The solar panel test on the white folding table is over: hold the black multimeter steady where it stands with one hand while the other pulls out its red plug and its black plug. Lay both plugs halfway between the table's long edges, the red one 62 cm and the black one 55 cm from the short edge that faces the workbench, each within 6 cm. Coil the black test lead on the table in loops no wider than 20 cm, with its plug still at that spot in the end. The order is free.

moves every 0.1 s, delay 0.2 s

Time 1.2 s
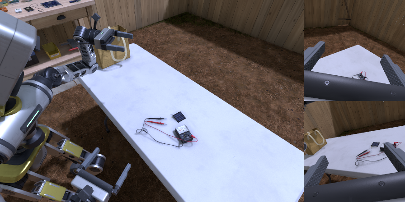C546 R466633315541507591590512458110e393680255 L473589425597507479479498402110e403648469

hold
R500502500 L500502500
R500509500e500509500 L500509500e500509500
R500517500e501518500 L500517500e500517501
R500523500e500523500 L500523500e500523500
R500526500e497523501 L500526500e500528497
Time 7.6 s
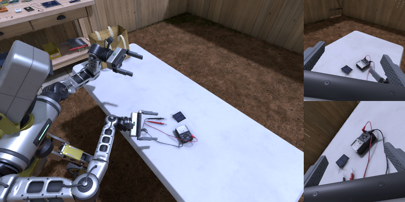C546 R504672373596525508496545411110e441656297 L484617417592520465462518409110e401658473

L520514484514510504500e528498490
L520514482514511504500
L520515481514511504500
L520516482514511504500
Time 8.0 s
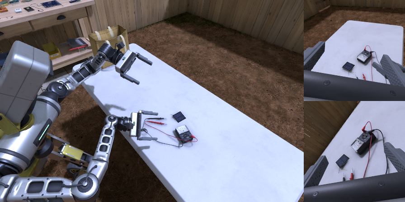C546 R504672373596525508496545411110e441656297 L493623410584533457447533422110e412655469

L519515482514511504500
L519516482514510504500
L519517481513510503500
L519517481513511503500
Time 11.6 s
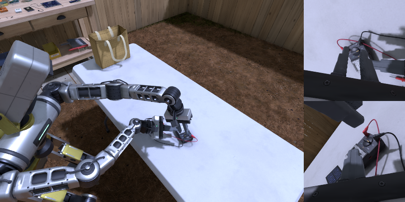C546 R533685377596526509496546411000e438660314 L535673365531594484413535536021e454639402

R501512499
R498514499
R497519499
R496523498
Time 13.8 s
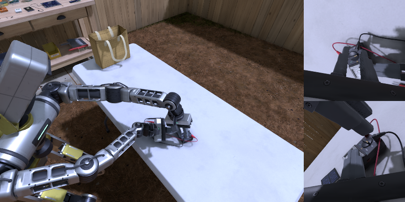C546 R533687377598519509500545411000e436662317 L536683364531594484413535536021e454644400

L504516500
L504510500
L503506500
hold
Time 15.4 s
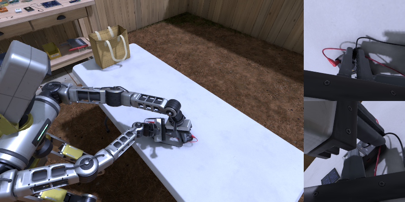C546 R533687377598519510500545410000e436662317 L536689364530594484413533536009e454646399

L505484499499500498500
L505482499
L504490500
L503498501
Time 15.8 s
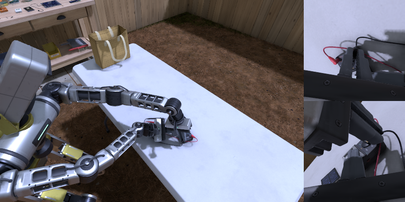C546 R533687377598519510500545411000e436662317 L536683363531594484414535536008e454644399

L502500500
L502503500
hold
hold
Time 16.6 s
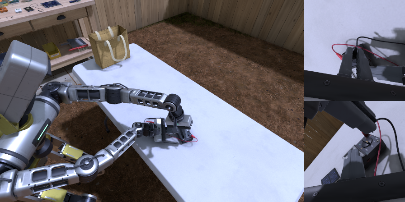C546 R533687377598519510500545410000e436662317 L536681364531594484413535536008e454643399

hold
L503504501
hold
hold
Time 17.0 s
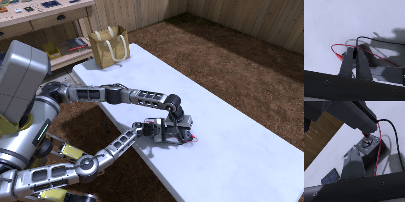C546 R533687377598519510500545410000e436662317 L536682364531594484413535536008e454643399

R496529498501501511500 L502500500500499501500
R497521498501501510500 L501496501500498501500
R498512499501501509500 L500494501500498500500
R497502499 L499492501500498500500
R490493498501501505500 L499491500
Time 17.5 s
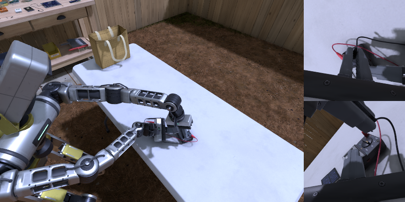C546 R533687377597521510499545411000e436662316 L536680364531594484413535534008e454642400

R481484496e509490477 L498490500500499500500
R467480495 L498490500500498500500
R455482493499500501500 L498491500500498500500
R450481488497497500500 L497491500500498500500
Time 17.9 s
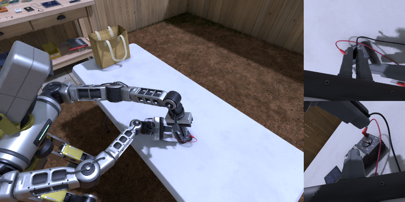C546 R527682376596525509496546411000e440659307 L536676364532594485412535532008e454640401

R451481484495494499500 L497491501500498500500
R457483480492491498500 L497489501500497500500
R464486479490489497500 L496486501499496500500
R471490479488487496500 L492479506496490499500
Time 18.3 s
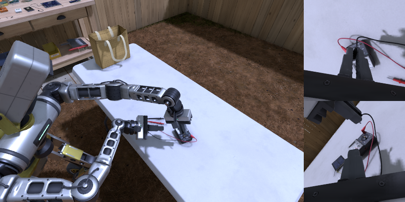C546 R504673369596525516505539408000e441656289 L534671364532594486411535528008e454638402

R477491479488486496500 L487474510493483499500e499504526
R481493479488486497500 L481469515491476498500
R483494479487486497500 L478466518488471497500
R483494480487486496500e488477464 L476465522487469497500
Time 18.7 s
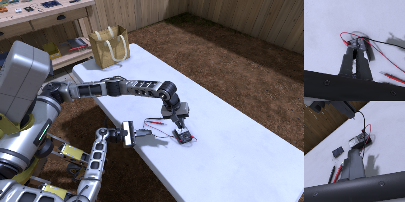C546 R494669361593524529523524406000e439649271 L530661367536592486408538509008e454639412

R484494481488486496500 L476466523486469498500
R487496484490488498500 L477467523486469498500
R491496488493491498500 L477468525485468497500
R495499493496495499500 L478470528485468497500e488487530
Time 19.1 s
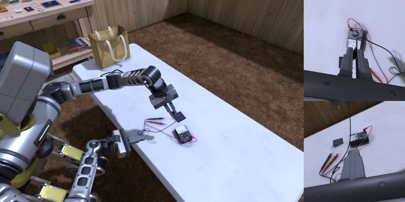C546 R487667352586526544545504411000e433640257 L518644378548587488420538454008e451639426

L478472530485469498500e484478533
L478474531484470498500e480476534
L478476532484470497500e477478533
R500499500 L479476534484470497500e477479529
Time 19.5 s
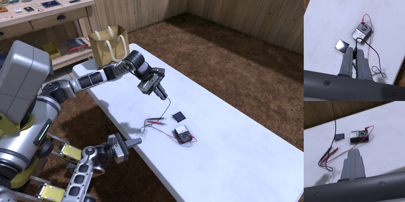C546 R485666350584527547549500413000e432639254 L510633389556582493448528419008e444632439

L479478534484470497500e477483526
L481481535483470498500e479488522
L483482536484471497500e479491520
L485484537484471497500e479492518
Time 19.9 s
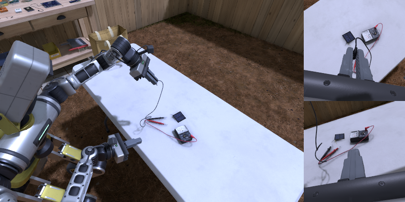C546 R485666350584527547549500413000e432638254 L499621406563578501497504400008e434624451

L486486537484471497500e479490516
L487488538485471497500e481495515
L488489538485471497500e483495512
L490491539484471497500e483495511
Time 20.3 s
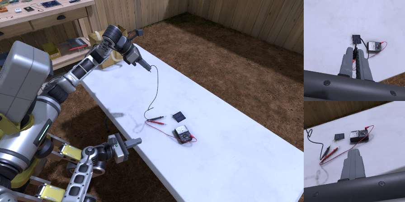C546 R485666350584527547549500413000e432638254 L494616420564576509534482408008e425621459

L492493540484471497500e485498510
L493495540485471497500
L494496538486472497500
L494495537486472496500
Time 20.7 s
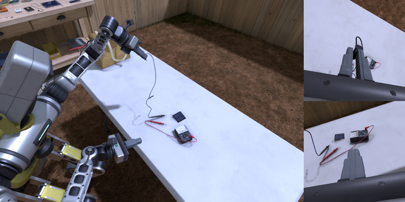C546 R485666350584527547549500413000e432639254 L489612437561577518568461437008e418621463

L494495537486473496500
L495496536486473495500
L495496535486473494500
L495496535487473493500
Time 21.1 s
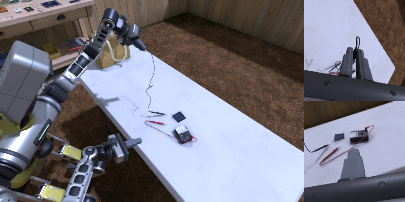C546 R485666350584527547549500413000e432638254 L487610453556578526582447480008e416621465

L495495534487473493500
L495495533487474492500
L495496533487474491500
L496496533488473490500
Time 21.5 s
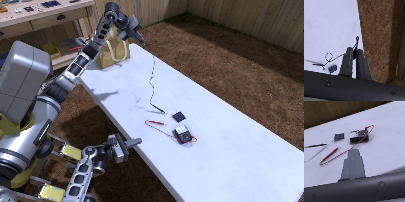C546 R485666350584527547549500413000e432639254 L485608468553579532576439525008e414622466

L496496532488473490500
L496496531488474490500
L496496531488474490500
L496496529489475491500
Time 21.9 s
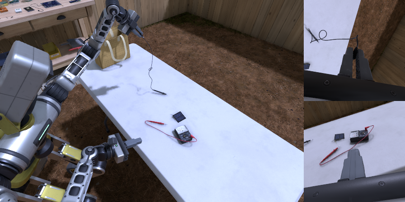C546 R485666350584527547549500413000e432639254 L482606485550578538544439566008e413622467

L496496526490477491500
L497497520493483493500
L498498514495489496500
L499499506498494498500
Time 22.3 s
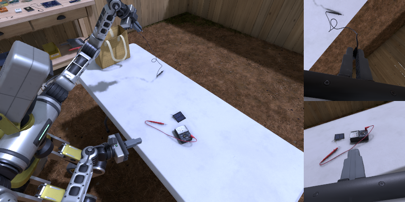C546 R485666350584527547549500413000e432639254 L481605495546578542513447584008e414620466

hold
L500500500
hold
L500500500
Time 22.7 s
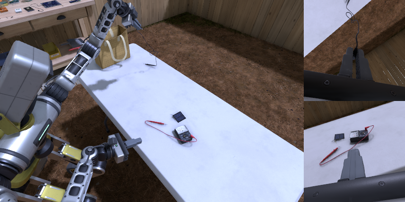C546 R485666350584527547549500413000e432639254 L480604497545578543506449586008e414620465

hold
hold
hold
hold
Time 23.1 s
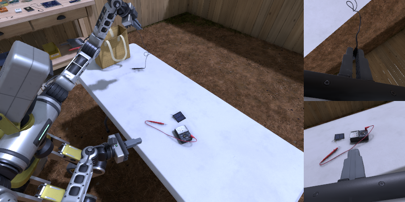C546 R485666350584527547549500413000e432639254 L480604497545578543506449586008e414620465

hold
hold
hold
hold
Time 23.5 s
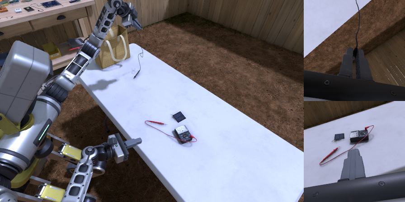C546 R485666350584527547549500413000e432639254 L480604497545578543506449586008e414620465

hold
hold
hold
hold
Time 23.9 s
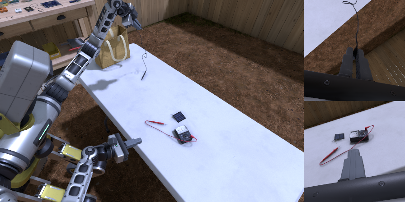C546 R485666350584527547549500413000e432639254 L480604497545578543506449586008e414620465

hold
hold
hold
hold
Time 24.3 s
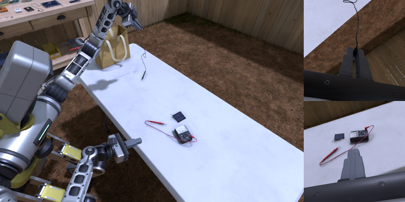C546 R485666350584527547549500413000e432639254 L480604497545578543506449586008e414620465

hold
hold
hold
hold
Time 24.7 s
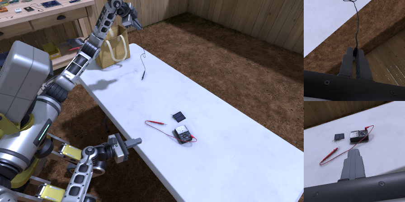C546 R485666350584527547549500413000e432639254 L480604497545578543506449586008e414620465

hold
hold
hold
hold
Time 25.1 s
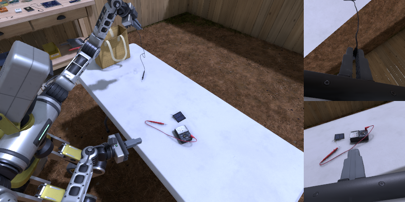C546 R485666350584527547549500413000e432639254 L480604497545578543506449586008e414620465

hold
hold
hold
hold
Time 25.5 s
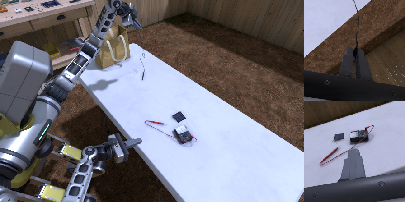C546 R485666350584527547549500413000e432639254 L480604497545578543506449586008e414620465

L500492497503503500500
L500484494507507501500
L500477490510510502500e498489496
L500473489512512502500
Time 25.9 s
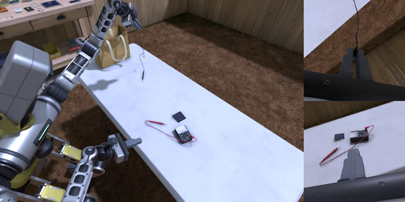C546 R485666350584527547549500413000e432639254 L480602497547577544509446584008e414619465

L500471488513513501500
L501473487514513502500
L501475487514512502500
L502476485513513503500
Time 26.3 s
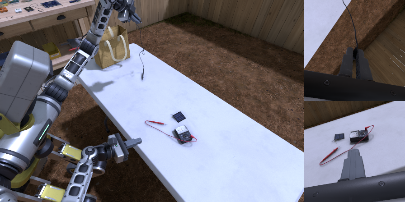C546 R485666350584527547549500413000e432639254 L480591492553570548525433570008e414614463

L502478485513513503500
L502480484513513503500
L501481484513513503500
L501482483513513504500
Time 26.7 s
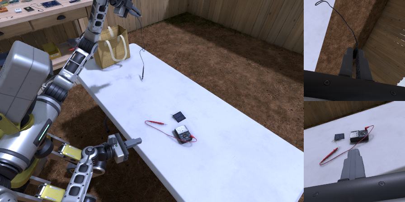C546 R485666350584527547549500413000e432639254 L481581485560562551540422548008e414610460

L502485483512513504500
L502487482512513504500
L502488482512513505500
L503489481513513505500
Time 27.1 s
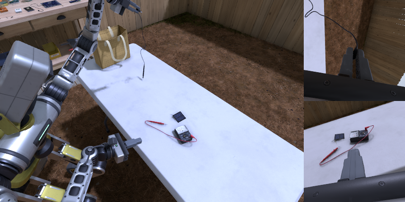C546 R485666350584527547549500413000e432639254 L482573477567556549553418521008e415607459

L503491481512513505500
L502492480512513505500
L502493479512512505500
L503494479512512506500
